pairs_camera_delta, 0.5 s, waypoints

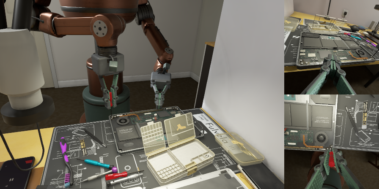R -118 29 681, -3 89 45, -81 25 -53, 12. L 73 41 781, -12 72 -69, -99 -8 9, 0. Camera 422, 3 -89 -45

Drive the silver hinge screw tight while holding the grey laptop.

R: position x=-2 y=-1 z=-3 rotation rx=+1.3 ry=-50.0 rz=-25.7 grip=-12 | L: position x=-1 y=+4 z=+4 rotation rx=+0.6 ry=+0.0 rz=-0.1
